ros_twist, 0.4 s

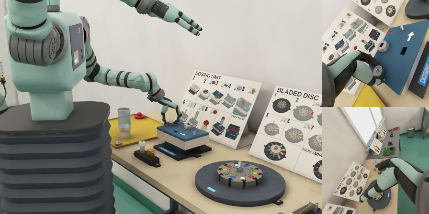R 404 -145 546, 61 66 -43, 57 -75 -33, 81, tips 13 -10 103, 18 89 104, 3 90 105. L 372 335 103, -1 -2 -100, -98 -19 1, 34, tips 13 -16 104, 20 -63 105, 6 -63 105. Base. Camera 325 -1212 610, 0 96 -27, 100 -1 -2

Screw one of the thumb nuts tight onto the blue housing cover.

right_twist: {linear: {x: 0.001, y: -0.001, z: 0.000}, angular: {x: 0.00, y: 0.00, z: 0.00}}
right_gripper: {position: 0.081}
right_thumb: {thumb_x: 0.000, thumb_y: 0.000, thumb_z: 0.000}
right_index: {index_x: 0.000, index_y: 0.000, index_z: 0.000}
right_middle: {middle_x: 0.000, middle_y: 0.000, middle_z: 0.000}
left_twist: {linear: {x: 0.002, y: 0.001, z: 0.001}, angular: {x: -0.01, y: 0.00, z: 1.86}}
left_gripper: {position: 0.034}
left_thumb: {thumb_x: 0.000, thumb_y: 0.000, thumb_z: 0.000}
left_index: {index_x: 0.000, index_y: 0.000, index_z: 0.000}
left_middle: {middle_x: 0.000, middle_y: 0.000, middle_z: 0.000}
cmd_vel: {linear: {x: 0.000, y: 0.000}, angular: {z: 0.000}}
